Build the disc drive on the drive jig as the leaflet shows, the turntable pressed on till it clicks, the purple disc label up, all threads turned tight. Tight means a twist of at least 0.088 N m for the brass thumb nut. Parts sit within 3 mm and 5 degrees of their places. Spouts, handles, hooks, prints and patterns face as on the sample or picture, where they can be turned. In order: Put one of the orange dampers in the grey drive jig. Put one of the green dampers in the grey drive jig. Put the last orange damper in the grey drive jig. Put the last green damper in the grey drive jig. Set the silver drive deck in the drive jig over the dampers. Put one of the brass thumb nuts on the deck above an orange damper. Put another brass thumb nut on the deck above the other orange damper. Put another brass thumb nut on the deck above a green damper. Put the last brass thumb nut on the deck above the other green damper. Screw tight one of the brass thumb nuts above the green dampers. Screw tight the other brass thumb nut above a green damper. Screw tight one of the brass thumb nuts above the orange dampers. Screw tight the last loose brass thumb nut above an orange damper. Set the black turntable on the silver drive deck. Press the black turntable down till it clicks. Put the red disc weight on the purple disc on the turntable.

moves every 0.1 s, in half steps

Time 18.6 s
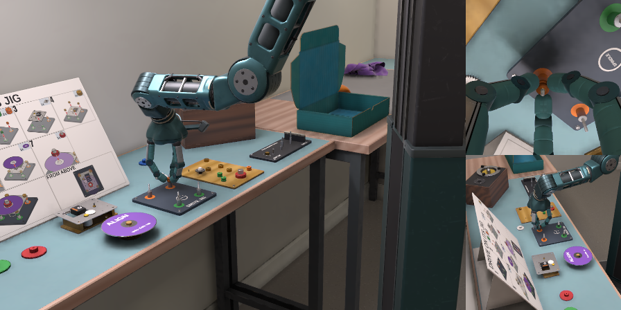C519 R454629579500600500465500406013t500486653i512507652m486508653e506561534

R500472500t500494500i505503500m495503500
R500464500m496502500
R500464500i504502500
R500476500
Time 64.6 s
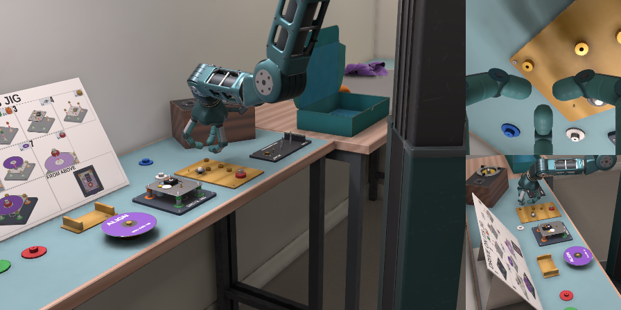C519 R475626619487597520469515406022t500479636i516509636m484509636e519563541

R498516525485496489500t500502499i498499499m502499499
R497516523485496489500t500501501i502501501m498501501
R496516520484498491500
R496514518484498491500
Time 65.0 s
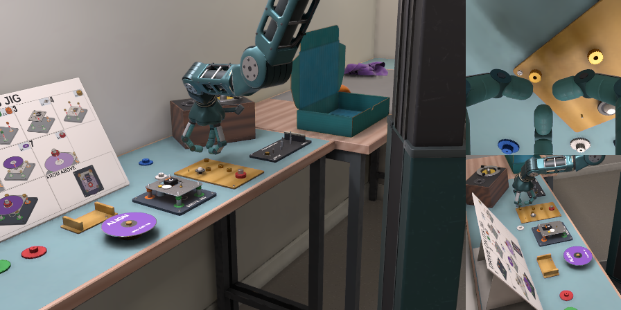C519 R475629623494599509472507404021t500480636i516509636m484509636e512558551

R497512516486498492500
R499510513490498493500
R499508508491500496500
R499504506494500498500
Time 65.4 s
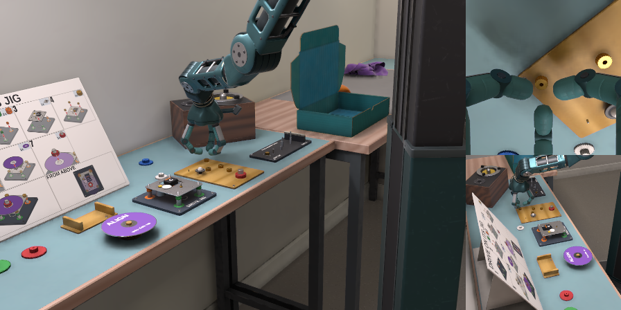C519 R474632626499600500473500404022t500480636i517510636m483510636e507551559

hold
R500500500
hold
hold
hold
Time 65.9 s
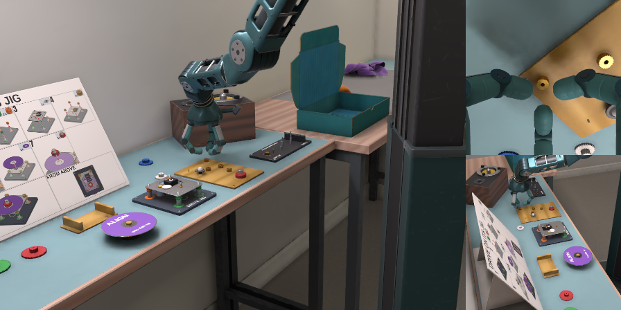C519 R474632626499600500473500404022t500480636i517510636m483510636e507550560

R500514500
R500526500501500498500
R500530500
R499526502
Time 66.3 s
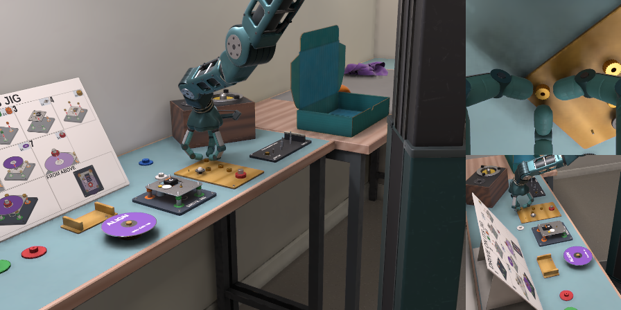C519 R474636626500600500473500404022t500480636i517510636m483510636e505548562

R500516500
hold
hold
hold
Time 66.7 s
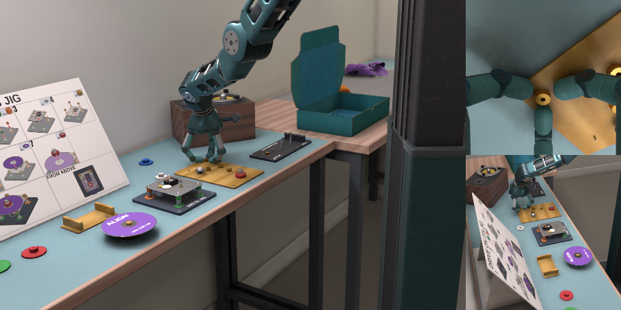C519 R474638626500600500473500404022t500480636i517510636m483510636e503546564

R498502499t500505500i496498500m504498500
hold
Rt500505500i496498500m504498500
Rt500504500i496498500m504498500
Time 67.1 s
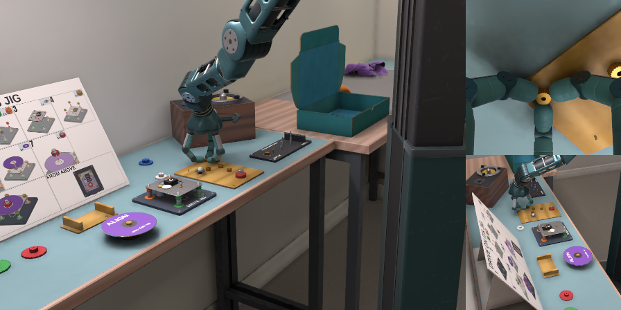C519 R474638626500600500473500404013t500486636i513508636m487508636e503545565

Rt500504500i496498500m504498500
Rt500499500i499500500m501500500
Rt500501498i497498497m503498497
Rt500503496i495497495m506497495
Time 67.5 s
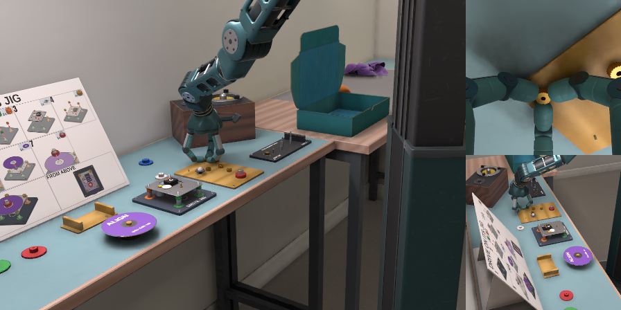C519 R474638626500600500473500404011t500486636i512507636m488507636e503545565

R500490500t500505496i494497495
R500474500t500504498
R498452495i495497497
R493438482
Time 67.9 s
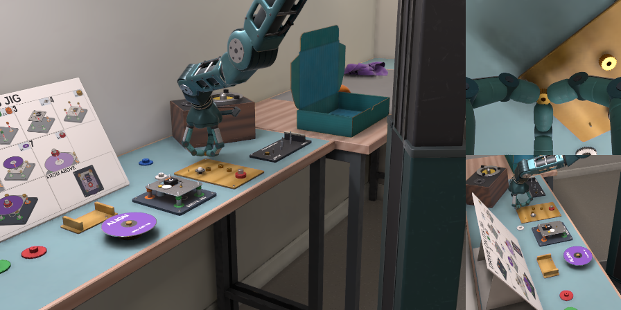C519 R474632626500600500473500404010t500487635i511507635m488507635e506550560

R478440455500502500500
R463454429
R454474410500504500500
R450492404
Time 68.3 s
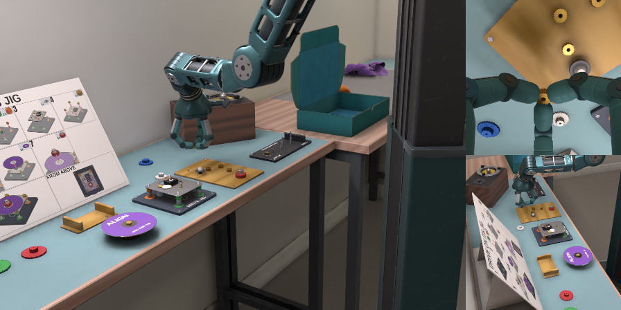C519 R468624614500600501471501404010t500487635i511507635m488507635e508557549

R448502403
R448502403
R450502404
R451504402
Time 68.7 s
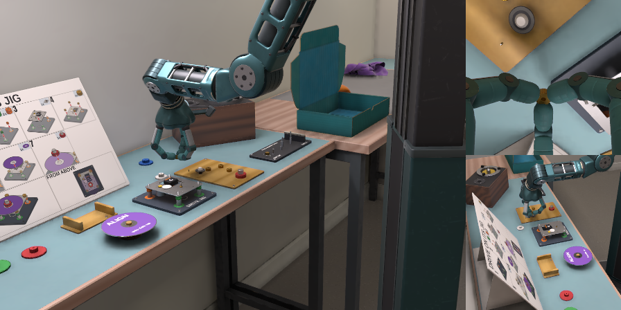C519 R456624591500600501471501404010t500487635i511507635m488507635e507560539

R448502403
R450502404
R454502410498498499500
R459502419
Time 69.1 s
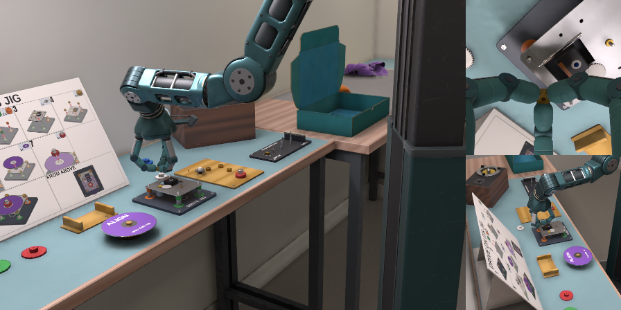C519 R447624572500600501472501404010t500487635i511507635m488507635e503560532

R466502437497498501500
R477500457
R489500480
R497500492
